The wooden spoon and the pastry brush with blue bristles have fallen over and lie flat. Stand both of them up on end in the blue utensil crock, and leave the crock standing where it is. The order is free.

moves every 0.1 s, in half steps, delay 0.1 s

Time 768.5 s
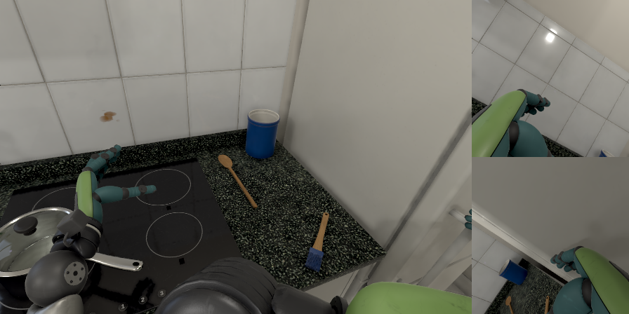C535 R618592327420515558560514579096t515488623i521606624m504606625r487607622l472604602e674610206 L450585354557513581573538443096t515512623i521394624m504394625r487393622l472396602e461631231

hold
Lm500502500
Li498500500m500519499r500511501l500502501
Li496500500m500544485r500542494l502524507
Li495500500m502554462r502563467l506554496
Lm502540457r503550448l507560468
Li498500500m502516470l505537455
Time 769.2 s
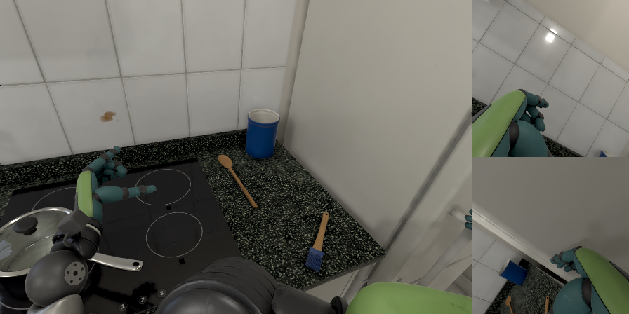C535 R618592327420515558560514579096t515488623i521606624m504606625r487607622l472604602e674610206 L450585354557514581573538443075t515512623i517395624m505448598r489451601l476439605e461631231

Ll501510466
Lm500501494l500500486
Li500501500m500500496r500499495l500499494
L502500504500502503500t500494501i500506501m500500497
L505502509499506507500t500489501i500511501
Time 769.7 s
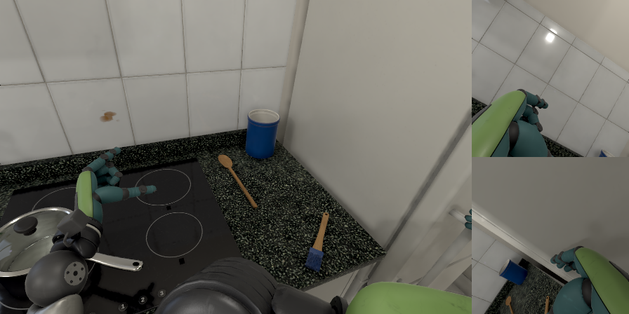C535 R618592327420515558560514579096t515488623i521606624m504606625r487607622l472604602e674610206 L450585354557514581573538443071t515512623i515396624m506456575r490460568l479461561e461631231

L510504516498510512500t500488501i500514498
L513504524497514516500t500489499i500514492
L519506534498518522500t500489493i500514484
L523510541498522524500t500487485i500511486
L528510544498524527500t500490484i501510491
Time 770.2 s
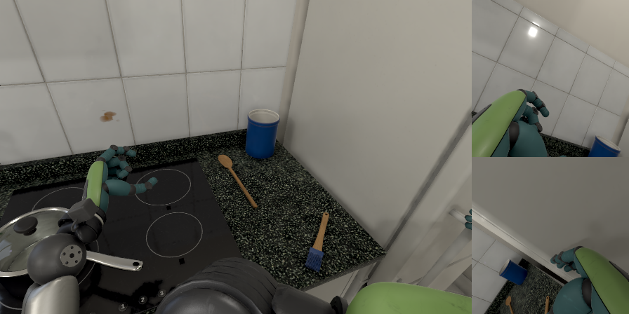C535 R618592327420515558560514579096t515488623i521606624m504606625r487607622l472604602e674610206 L454587360564524573558547434038t515492620i516420613m506456575r490460566l479461560e453629236

L530510549497526529500t501492489i501503497
L532512553497526529500t501494495i501503499
L533514554497524529500t500497498i500503500
L535516555498524530500t500495500
L536516556497526529500
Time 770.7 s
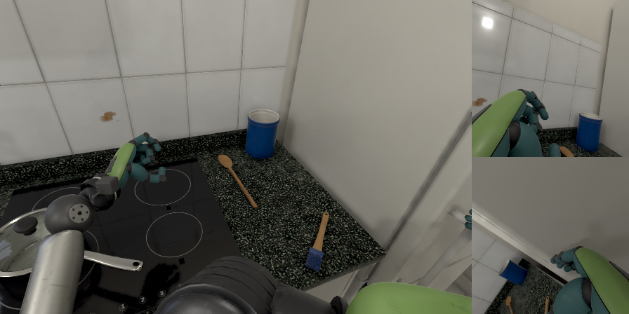C535 R618592327420515558560514579096t515488623i521606624m504606625r487607622l472604602e674610206 L463591374570544556527557422023t516481606i517428607m506456575r490460566l479461560e440626252

L538518558497526529500
L538520561498524530500t500501499i500502499m500500499
L539520562497524529500t500495498i501508497m500500497r500500498l500500498
L542522562497524529500t501500500i500500501m500501500r500499500l501500500e462448583
L544524563497524529500t501496499i501504499m500500499r500500499l500500499
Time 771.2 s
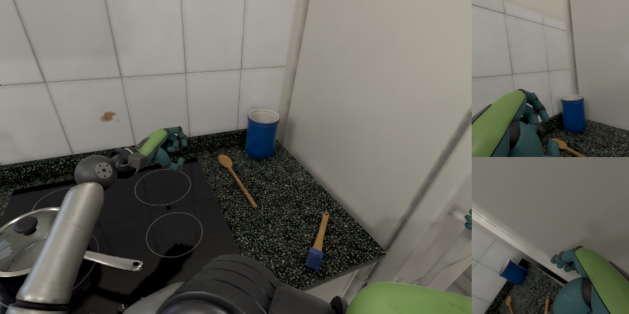C535 R618592327420515558560514579096t515488623i521606624m504606625r487607622l472604602e674610206 L472597387568562540495558418018t516477606i517432606m506456573r490460566l478461559e429618274

L545524564497524529500t500502501i499496502m500500502r500500501l500500501
L544526566497526529500
L545528564498526530500t500502501m500500501
L544530560498522527500i500499500
L540528555498520524500
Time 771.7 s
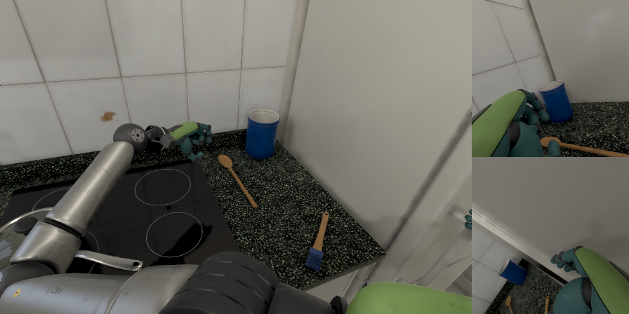C535 R618592327420515558560514578096t515488623i521606624m504606625r487607622l472604602e674610206 L483604404556580522460549422018t517477606i517430608m506457574r490460566l479461560e423602298

L537526549498518522500
L529526543499516520500
L523526538499514517500
L521526534500514516500e540524552
L528530539500516518500e556544560
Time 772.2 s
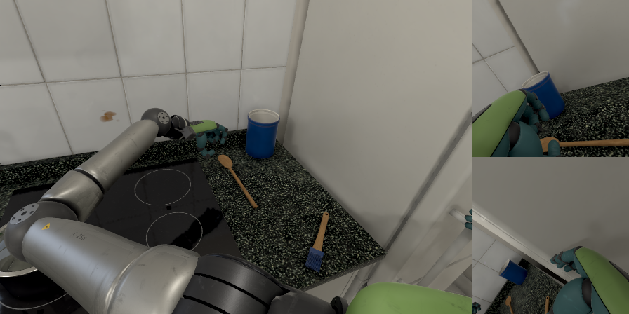C535 R618592327420515558560514578096t515488623i521606624m504606625r487607622l472604602e674610206 L492613417540591512438537431018t517477607i517430608m506457574r490460566l479461560e426588317

L535538548498520524500
L540546552498522527500
L540550549497524529500
L535552542497524529500
L530550536498522527500
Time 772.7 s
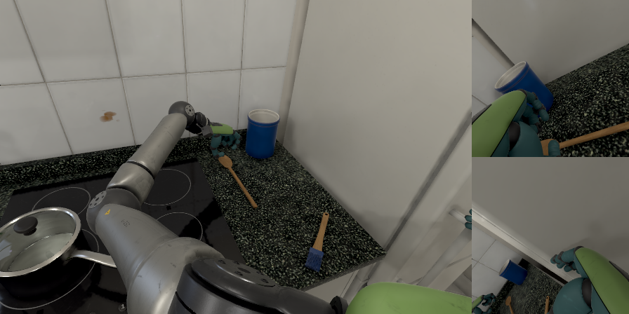C535 R618592327420515558560514578096t515488623i521606624m504606625r487607622l472604602e674610206 L500625429520598503418518445018t517477607i517430608m506457574r490460566l479461560e445597336

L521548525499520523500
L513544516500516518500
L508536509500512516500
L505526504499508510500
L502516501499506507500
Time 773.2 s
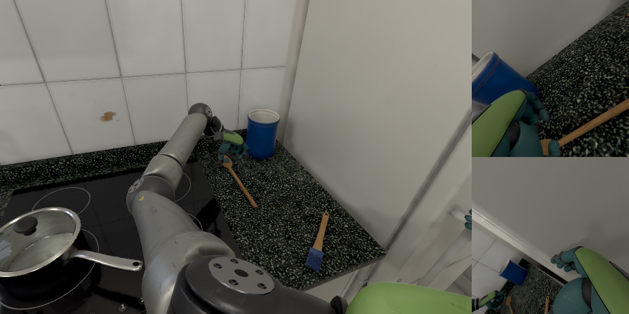C535 R618592327420515558560514579096t515488623i521606624m504606625r487607622l472604602e674610206 L504636434502600500409502459018t517477607i517430608m506457574r490460566l479461560e460597346

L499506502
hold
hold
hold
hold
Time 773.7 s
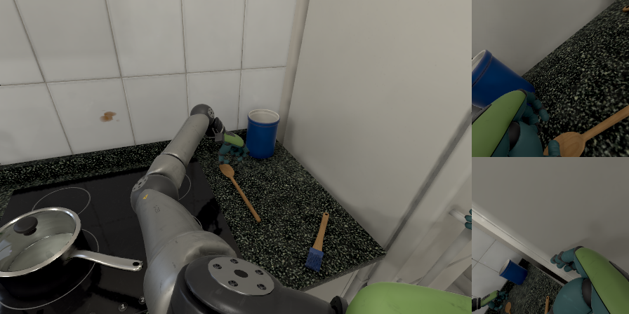C535 R618592327420515558560514579096t515488623i521606624m504606625r487607622l472604602e674610206 L504638434500600500408500460018t517477607i517430608m506457574r490460566l479461560e461597347

hold
hold
L501500493504500501500
L501498483510500503500
L503494469513498506500
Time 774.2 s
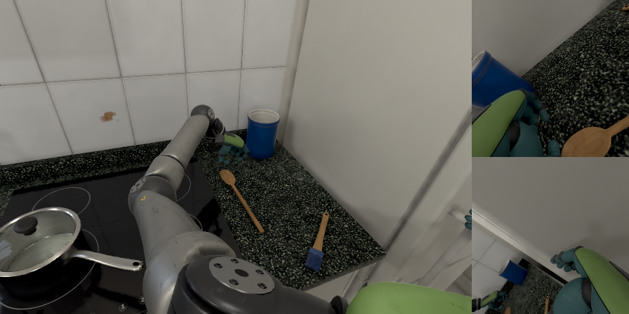C535 R618592327420515558560514579096t515488623i521606624m504606625r487607622l472604602e674610206 L504638433499600502408500460018t517477607i517430608m506457574r490460566l479461560e460597346

L505490457518498507500
L508486441524500509500
L509482427527500512500
L511482425525500511500
L510488432524500509500
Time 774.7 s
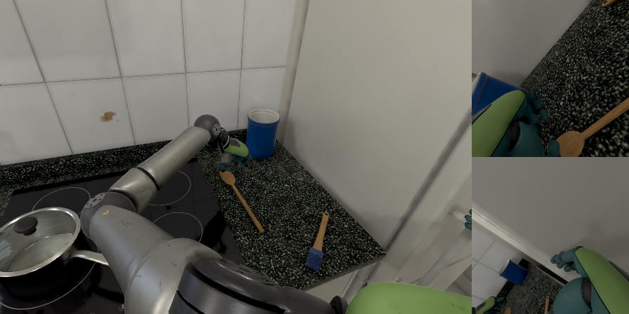C535 R618592327420515558560514579096t515488623i521606624m504606625r487607622l472604602e674609206 L505634419490597522409500459018t517477607i517430608m506457574r490460566l479461560e443597334

L508500447519500508500
L505508463515500507500e470474477
L504512483510500503500
L501514493506500502500
L500510497503500503500
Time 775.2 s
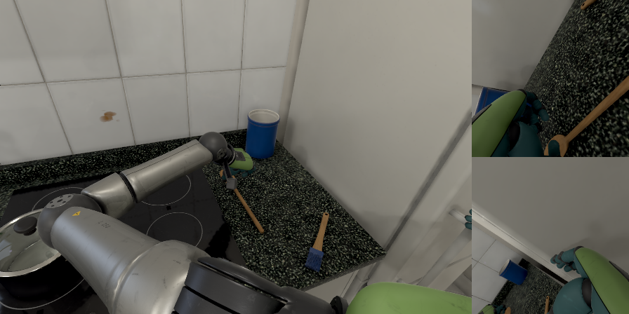C535 R618592327420515558560514579096t515488623i521606624m504606625r487607622l472604602e674610206 L506635410484592536409500459018t517477607i517430608m506457574r490460566l479461560e432591325

L500504500502500501500
hold
hold
L497512503
L496524505
L495536506
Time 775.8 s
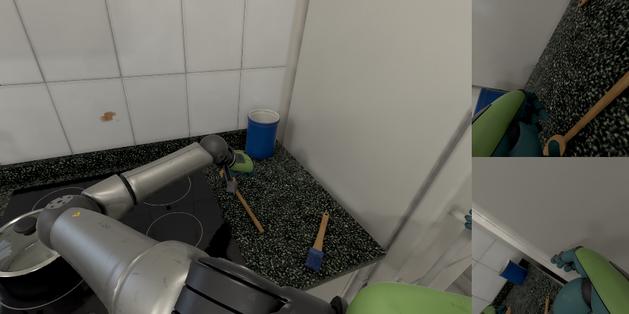C535 R618592327420515558560514579096t515488623i521606624m504606625r487607622l472604602e674610206 L506637410483591537409500459018t517477607i517430608m506457574r490460566l479461560e432591324

L495542506
L496542505
L497534503
L499526502
L500520500
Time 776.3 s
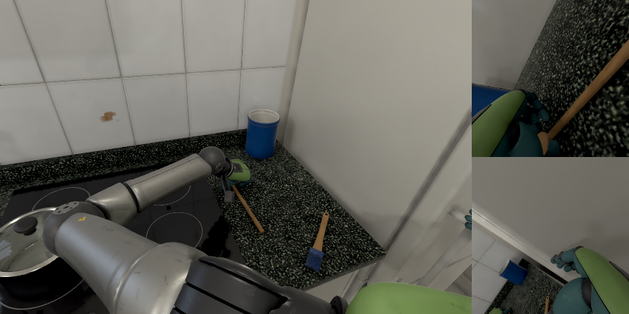C535 R618592327420515558560514579096t515488623i521606624m504606625r487607622l472604602e674610206 L505647411483591537409500459018t517477607i517430608m506457574r490460566l479461560e433595324

hold
L500504500
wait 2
Li500499501
L500502500t500497500i500502501
Lt500495500i500504500
Li501505500
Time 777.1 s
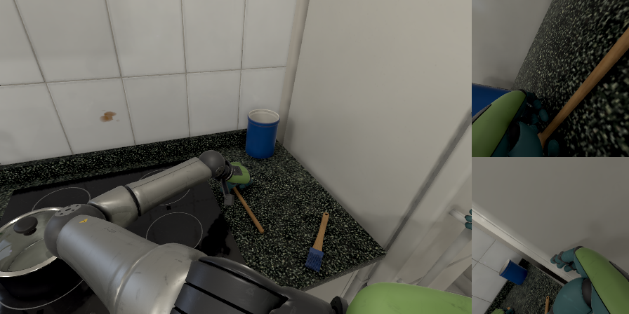C535 R618592327420515558560514579096t515488623i521606624m504606625r487607622l472604602e674610206 L505649411483591537409500459018t517476606i517430607m506457574r490460566l479461560e433596324

Li501505500
Lt501498500i501505500
Li500504501
Lt500498500i500504501
Lt500497500i500504501
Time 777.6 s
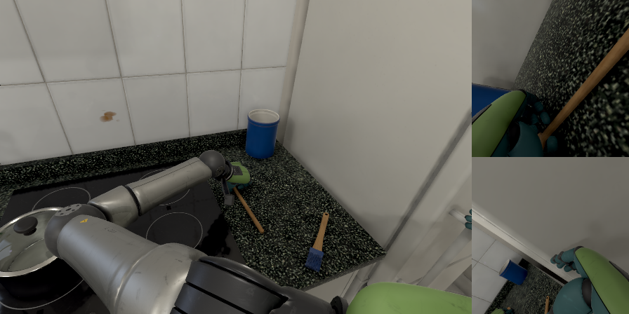C535 R618592327420515558560514579096t515488623i521606624m504606625r487607622l472604602e674610206 L505649411483591537409500459009t517471606i518437607m506457574r490460566l479461560e433596324

Lt500497500i501505500
Lt500496500i501505500
Li500505500
Lt500497500i500505501
Lt500500499i500501499
